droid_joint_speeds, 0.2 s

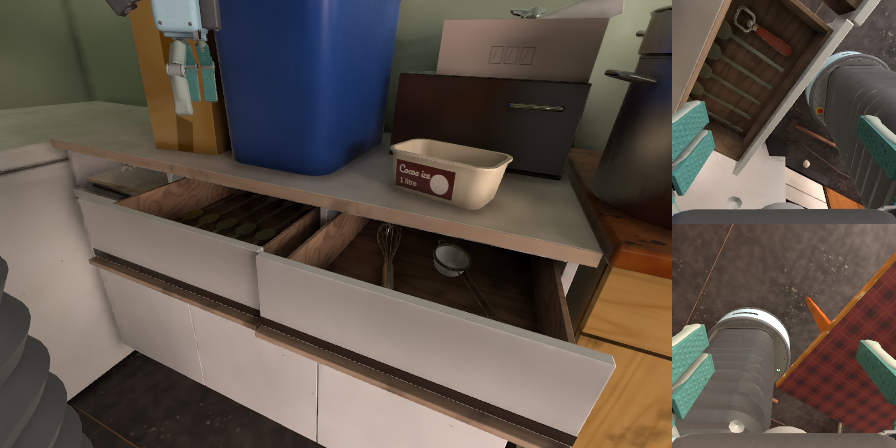R joints 34 0 81 0 -115 0, 454 -212 901, 0 0 -100, 0 -100 0, 120. L joints -9 92 122 87 -82 33, 282 401 1022, 0 0 -100, 0 -100 0, 120. Torso joints 416. Camera 396 -144 1097, 16 88 -45, 99 -17 3

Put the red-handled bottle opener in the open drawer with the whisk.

[0.00, 0.00, -0.01, 0.00, 0.00, 0.00, 0.00, -0.03, 0.03, -0.01, 0.01, 0.04, 0.00, 0.33, 0.000]
